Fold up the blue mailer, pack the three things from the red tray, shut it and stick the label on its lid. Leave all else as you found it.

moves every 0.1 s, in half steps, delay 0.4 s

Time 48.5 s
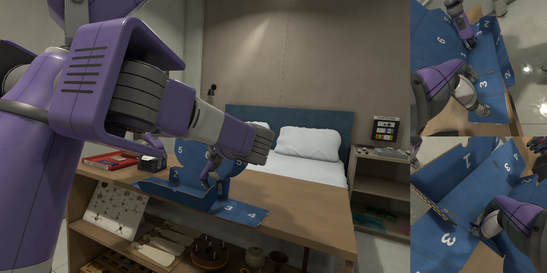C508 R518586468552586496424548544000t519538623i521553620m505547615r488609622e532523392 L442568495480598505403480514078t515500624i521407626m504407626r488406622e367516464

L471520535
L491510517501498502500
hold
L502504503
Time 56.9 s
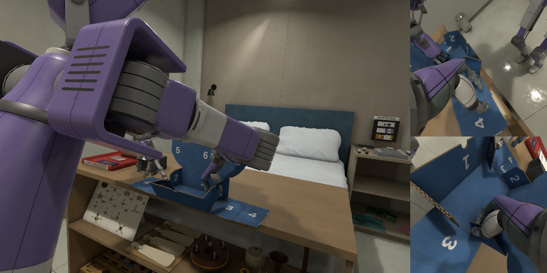C508 R519588467545589499421540546000t519538624i521553620m505548615r489608621e534525389 L439573485483598511415480549083t515489624i521443625m505340593r488432622e363515463

L460518490498444497500
L464526486498444497500
L469536478500442496500
L476542474502442492500
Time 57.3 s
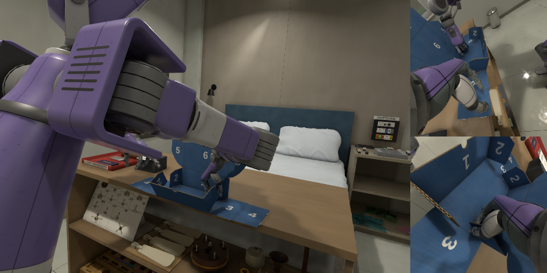C508 R519588467545589499421540546000t519538624i521553620m505548615r489608621e534525389 L429570486490599502402490519079t515489624i521443625m504347602r488432622e350512457

L484548468503446485500
L488552463504450482500
L489550465504458479500
L493546472504466479500
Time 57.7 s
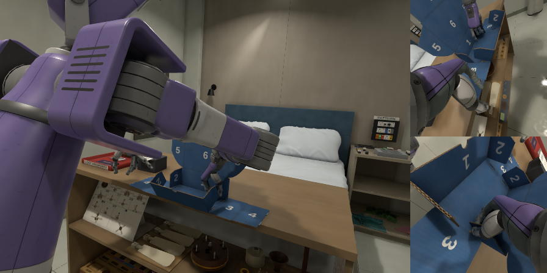C508 R519588467545589499421540546000t519538624i521553620m505548615r489608621e534525389 L421576482494600499403493476079t515489624i521443625m504347602r488432622e338509448

L495544475504470479500
L494544481508476477500
L489542485511482478500
L488542486511486478500e490528478
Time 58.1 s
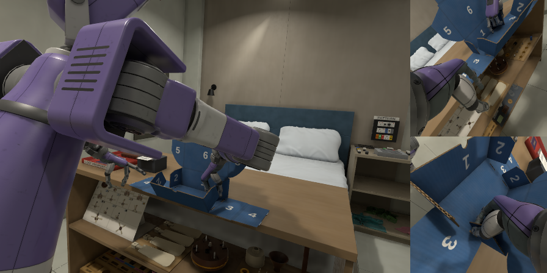C508 R519588467545589499421540546000t519538624i521553620m505548615r489608621e534525389 L419588473510599503419510442079t515489624i521443625m504347602r488432622e330509439

L488540486511490475500e492536474
L481544487513492474500e490538469
L481544490514496476500e493544467
L485538490512498480500
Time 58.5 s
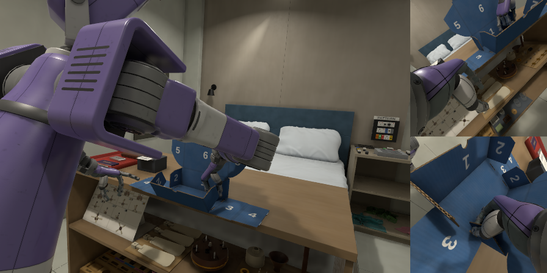C508 R519588467545589499421540546000t519538624i521553620m505548615r489608621e534525389 L417595469523597511430524433079t515489624i521443625m504347602r488432622e328512437

L492522493507500487500
L499508498503500494500
hold
hold
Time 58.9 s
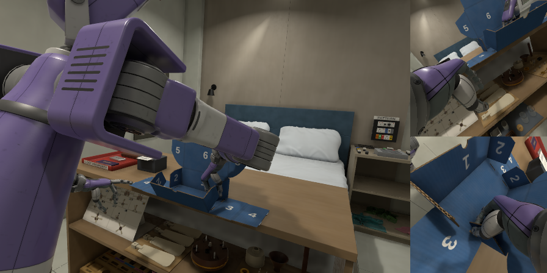C508 R519588467545589499421540546000t519538624i521553620m505548615r489608621e534525389 L413604467540589521439543433079t515489624i521443625m504347602r488432622e326520431

hold
hold
hold
L501500502
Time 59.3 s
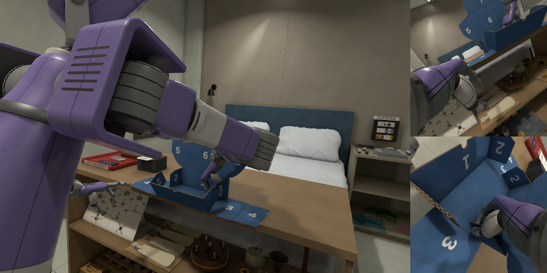C508 R519588467545589499421540546000t519538624i521553620m505548615r489608621e534525389 L413605466544587523442547434079t515489624i521443625m504347602r488432622e326523428

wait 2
L501502502i500495500r500495500
Li499493500r500488501
Li499489502r501486502
Li499485503r500485501
Li499485502r499485500
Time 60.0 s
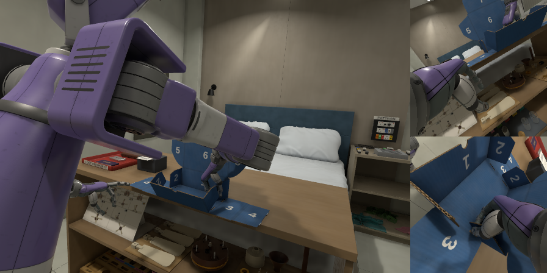C508 R519588467545589499421540546000t519538624i521553620m505548615r489608621e534525389 L413605466544587523442547434080t515489624i521442625m504347602r488431622e326523428

Li500485501r498485499
Li500485500r498485498
Li501485499r499485497
Li501485498r499485496
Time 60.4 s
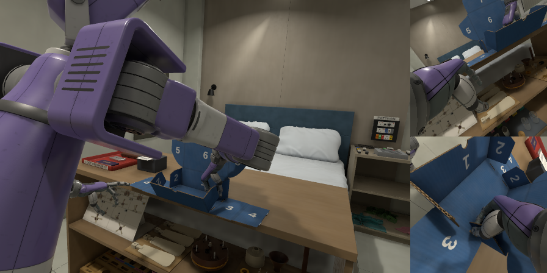C508 R519588467545589499421540546000t519538624i521553620m505548615r489608621e534525389 L413605466544587523442547434088t515489624i520425628m504347602r488412623e326523428

Li500488498r499486495
Li500490498r499486494
Li500493498r499486493
L504504503r499487492
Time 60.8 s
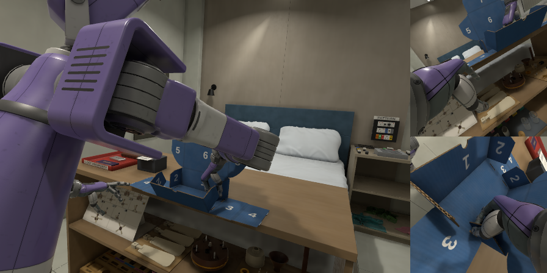C508 R519588467545589499421540546000t519538624i521553620m505548615r489608621e534525389 L413605466544587523442547434096t515489625i521408628m504347602r486395621e326523428

R511528491488498495500 L506520503r499487492
L512538505r499488491
R509530492489498497500 L520548512498498501500r499491493
L528548521r499493495
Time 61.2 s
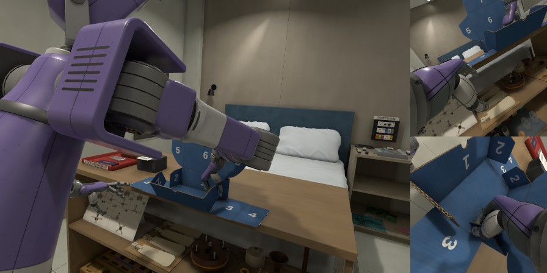C508 R519588467545589499421540546000t519538624i521553620m505548615r489608621e534525389 L413606466544587523442547434096t515489624i521394624m504347602r484374612e326523428

R511530491490496499500e495500507 L529528532500498500500
L528504533t502501500r500496497
L523474521500496500500r500496496
L524450510496492497500t502501500
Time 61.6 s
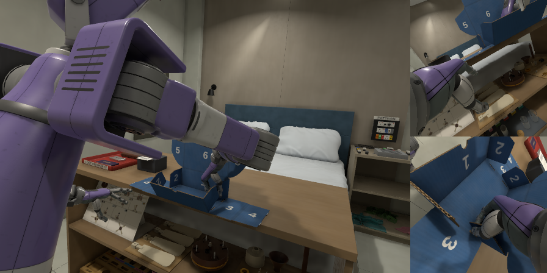C508 R519588467544590499420539546000t519538624i521553620m505548615r489608621e534525389 L417615468544587523442547433096t515489625i521394624m504347602r483361602e330533426

L532440512492492493500t502500500
L544434521489496488500t502500500m500497496
L547434526485502486500t502500500m500496495
L545436527483508482500t502500500m501495494
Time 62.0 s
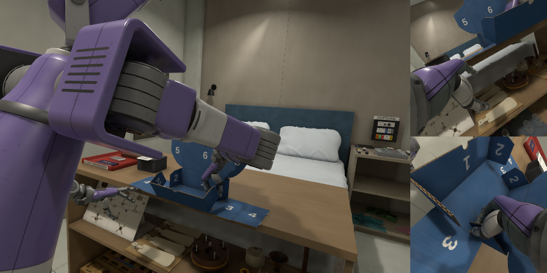C508 R519588467543590500419538545000t519539624i521553620m505548615r491609620e535524388 L421612472543587524444547432096t517490625i521394624m504348603r483356598e332536427

L547442517483510482500t502500500m501497497
L551450506485506481500t502500500m502500500e512492521
L555462492488502484500t502500500m502503504
L557468484489498485500
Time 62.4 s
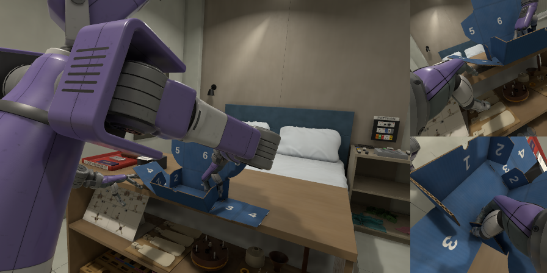C508 R519588467542591500419538545000t519539624i521553620m505548615r491609620e535524388 L430597476551584516449545426096t519490625i521394624m504346600r483355597e332531431

R509530492 L555474480490492487500m499502502
L553478480491486489500i502500500
L544484480494472490500i503500500
L532490480496458493500i503501501
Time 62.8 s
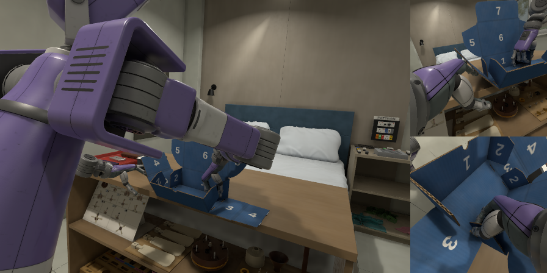C508 R519588467542591500419538545000t519539624i521553620m505548615r491608620e534524388 L441587475563578506453544423096t521490625i520394624m506346601r483355597e334530436

L522494483498456497500i503504502
L519494489500462496500e540556485
L520492507500482496500i501502501
L522486527502502495500i499499500
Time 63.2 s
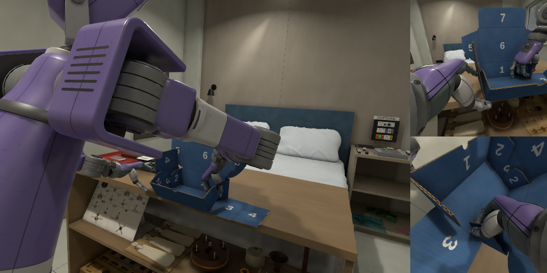C508 R519588467542591500419538545000t519539624i521553620m505548615r491608620e535524388 L452581471567572515475542413096t522490625i522395625m504347602r483355597e341540436

L523484537503516496500i497496499
L524484539503524496500t502500498i496494497
L521488529503534496500i497492497
L519492517502544499500i500490496
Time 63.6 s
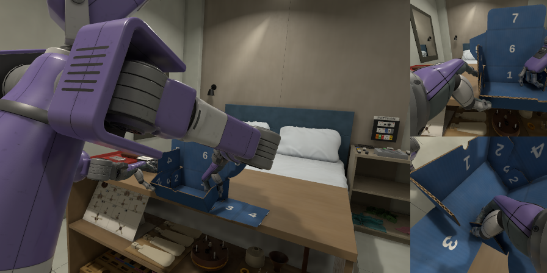C508 R519588467542591500419538545000t519539624i521553620m505548615r491609620e535524388 L455579471566570526490542410096t522490625i523398626m504347602r483355597e346547434

L515498506500540509500t503499500i504490496
L514498501502530520500t503498500i509495498
L517498497503514530500t503498500i508504502
L518502495504504544500
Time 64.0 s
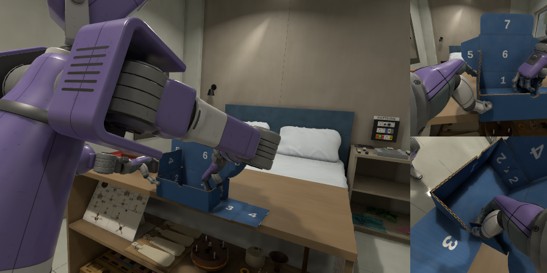C508 R519588467542591500419538545000t519539624i521553621m505548615r491608620e535524388 L460576477573568509469545416096t523493623i516391622m504347602r483355597e346540440

L517506493502498552500e548454558
L514508492501498555500
L510510494505508550500t507497498i503504502
L505510497507518542500t513496498
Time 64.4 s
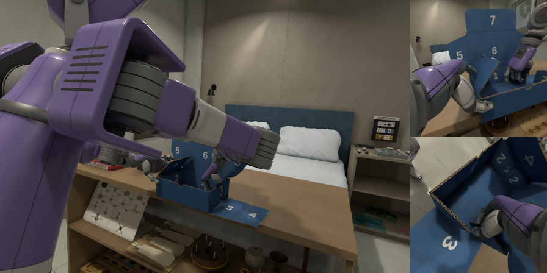C508 R519588467542591500419538545000t519539624i521553621m505548615r491608620e535524388 L462575477561579503453540421096t526493623i520388622m504347602r483355597e347532447

L498510505509530532500t515498498i502503501
L495510512508542526500t512499498i504504502
L492508518507548521500t498500500i505503501
L492504523504554516500t487499503i504503501
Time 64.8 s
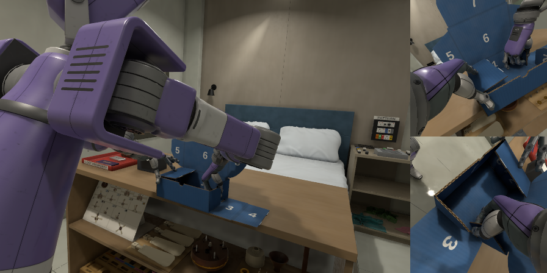C508 R519588467542591500419538545000t519539624i521553621m505548615r491609620e534524388 L462576476528596506438523425096t534492623i523391623m504347602r483355597e359523458

L492502527503556514500t483499504i503504502e507442517
L494502531502556512500t486497503i502505502
L501502530501552513500t492499501i504505502
L504502528501550513500t501501500i504505502
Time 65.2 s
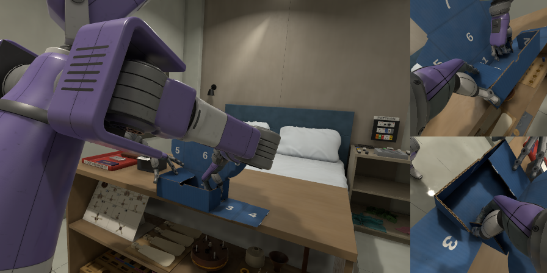C508 R519588467542591500419538545000t519539624i521553621m505548615r491609620e535524388 L461577478516599505416517449096t541492621i527392623m504347602r483355597e359517460

L508504526501552513500t505501499i504505501
L511508524502556512500i503505501
L517514518508556509500i503505502
L520522512517550506500t501500500i504505502
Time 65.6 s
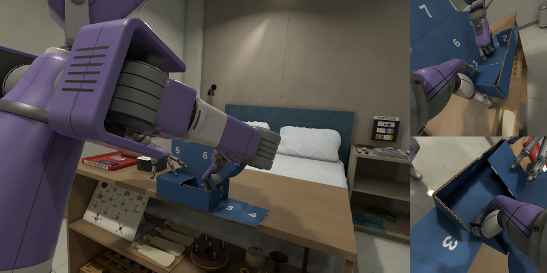C508 R519588467542591500419538545000t519539624i521553621m505548615r491609620e535524388 L459576485508600502401508491096t525490625i532394624m504347602r483355597e365505465

L522532506530542499500
L520538503539532492500i503505501
L518542499544522484500e488514495
L517542497544514480500
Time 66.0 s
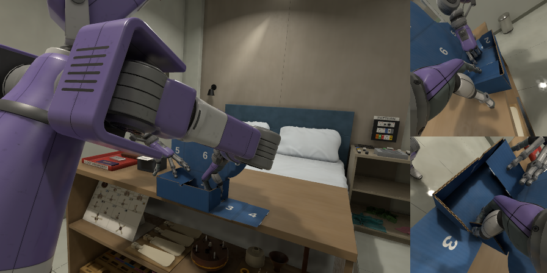C508 R519588467542591500419538545000t519539624i521553621m505548615r491609620e535524388 L462577489504600505403503526096t530491624i536395624m504347602r483355597e372508467

L515532498534508483500
L509522500521504488500
L504510500509502495500
L503506501
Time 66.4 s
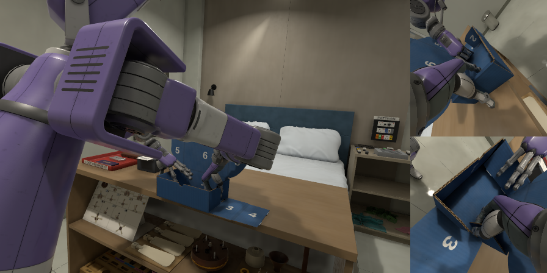C508 R519588467542591500419538545000t519539624i521553621m505548615r491609620e535524388 L466584491516593532411500545096t530491624i539398624m504347602r483355597e374512467

hold
hold
hold
Lt497511501i492498500m500512511r502511511
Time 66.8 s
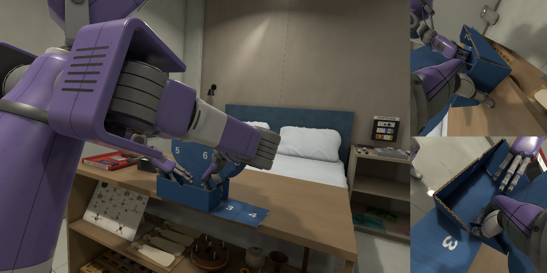C508 R519588467542591500419538545000t519539624i521553621m505548615r491609620e535524388 L468587490524587544412500548096t530491624i539398624m504347602r483355597e372515466

Lt496506502m499512511r503511511
Lt492503502i492499501m499513511r502512510
Lt486503500i492502501m499514509r500513509
Lt487494500i492501501m499514509r498513509
Lt492475501i492500500m497515508r494514508
Li495503501m499515507r496515507
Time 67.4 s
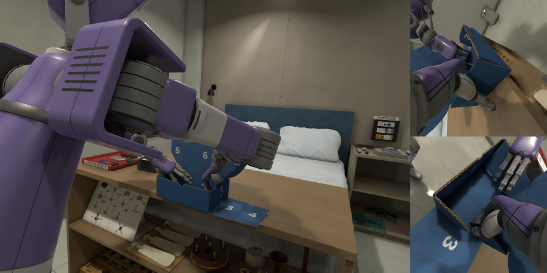C508 R519588467542591500419538545000t519539624i521553621m505548615r491609620e535524388 L468587490524587544412500548096t527497626i532395624m504358612r485365607e372515466

Li498507502m500515506r498515506
Lt500492499m501515504r501515505
Lt500495499m501516504r502515504
Lt501494499m500516503r502515503
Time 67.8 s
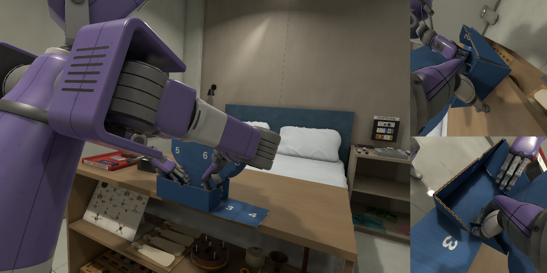C508 R519588467542591500419538545000t519539624i521553621m505548615r491609620e535524388 L468587490524587544412500548091t513489627i524393624m502373622r482379617e372515466

Lt502491498m500516502r502515502
Lt502491498m500516501r502515501
Lt501493498m501516500r502515500
Lt500498498i499499499m501516499r502515499
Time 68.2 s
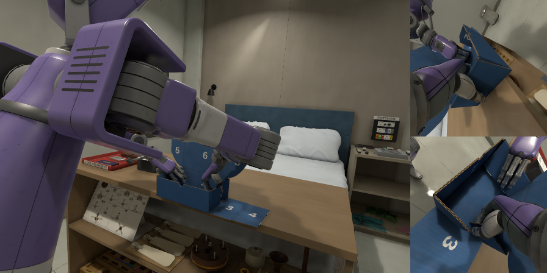C508 R519588467542591500419538545000t519539624i521553621m505548615r491609620e535524388 L468587490524587544412500548056t513469627i522401626m503396629r482402625e372515466

Lt499501499m501515498r502515498
Lm501515497r502515497
Lt501495498m501515497r502514497
Lt502490497m501515496r502514496
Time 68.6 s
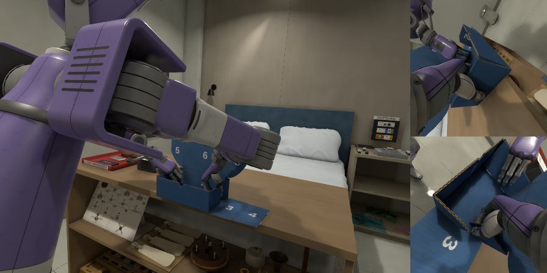C508 R519588467542591500419538545000t519539624i521553621m505548615r491608620e535524388 L468587490524587544412500548041t515463626i522404627m503411631r484418626e372515466

Lt503485496m500514496r502514496
hold
Lt502486496i500499500m500514495r502514495
Lt503480494
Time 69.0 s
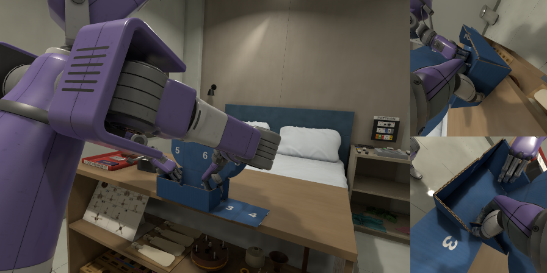C508 R519588467542591500419538545000t519539624i521553621m505548615r491609620e535524388 L469587490524587544412500548033t514465625i521406627m504428629r486432624e372515466

Lt503477492
Lt504474491
Lt503473491
Lt503473490
